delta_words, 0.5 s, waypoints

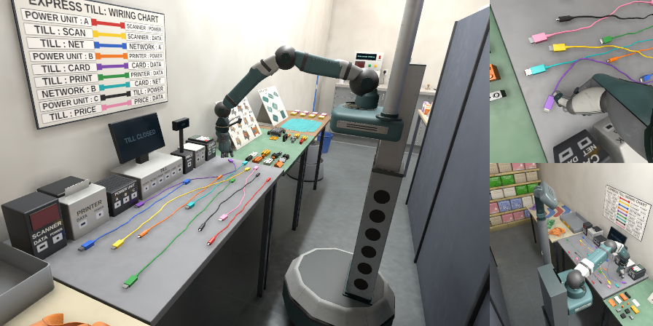R -77 503 1408, -6 80 60, 8 60 -79, 0, tips 53 52 113, 21 45 119, 5 36 70. Base. Camera 1343, 2 36 93, 100 -5 0

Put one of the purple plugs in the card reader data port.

R right 14 down 27 away 11 ccw 14t500500500i500500500m500500500 B500500500
